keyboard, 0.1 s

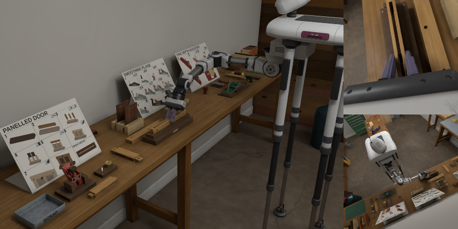R -19 862 1873, -36 76 -55, -82 2 57, 22. Base. Camera 931, 0 41 91, 100 0 0

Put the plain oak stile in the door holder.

> f1 z40
